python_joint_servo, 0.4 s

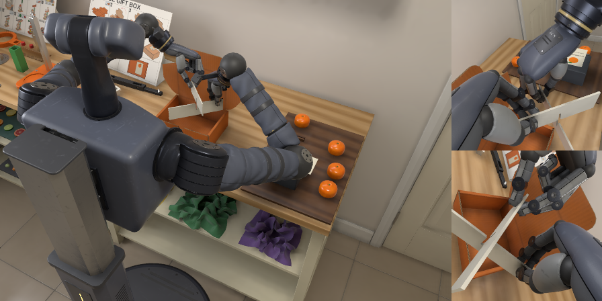R joints 57 29 -45 118 57 -91 18, 487 -49 1006, 5 -2 -100, 66 75 2, 0, tips 15 40 124, 24 53 125, 7 52 126, -10 43 56, -22 42 51. L joints 63 35 -46 109 87 -76 27, 474 29 1056, -32 -36 -88, -71 71 -3, 0, tips 15 -38 124, 24 -52 126, 6 -51 124, -10 -43 55, -22 -42 51. Torso joints 672. Base. Camera -452 -531 1815, 65 31 -70, 45 -89 2
right.servo_j([0.993, 0.500, -0.787, 2.068, 0.991, -1.592, 0.312])
right.gripper.move(0.000)
right.move_thumb(0.015, 0.040, 0.124)
right.move_index(0.024, 0.053, 0.125)
right.move_middle(0.007, 0.052, 0.126)
right.move_ring(-0.010, 0.043, 0.056)
right.move_little(-0.022, 0.042, 0.051)
left.servo_j([1.096, 0.618, -0.805, 1.898, 1.522, -1.324, 0.470])
left.gripper.move(0.000)
left.move_thumb(0.015, -0.038, 0.124)
left.move_index(0.024, -0.052, 0.126)
left.move_middle(0.006, -0.051, 0.124)
left.move_ring(-0.010, -0.043, 0.055)
left.move_little(-0.022, -0.042, 0.051)
torso.move(0.672)
base.move(0.000, 0.000, 0.000)

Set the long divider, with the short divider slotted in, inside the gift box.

right.move_thumb(0.017, 0.057, 0.118)
right.move_index(0.022, 0.046, 0.122)
right.move_middle(0.005, 0.043, 0.121)
right.move_ring(-0.011, 0.043, 0.056)
left.servo_j([1.067, 0.625, -0.808, 1.893, 1.517, -1.306, 0.460])
left.move_thumb(0.017, -0.050, 0.120)
left.move_index(0.022, -0.045, 0.123)
left.move_middle(0.005, -0.046, 0.121)
left.move_ring(-0.010, -0.044, 0.055)
left.move_little(-0.021, -0.041, 0.051)
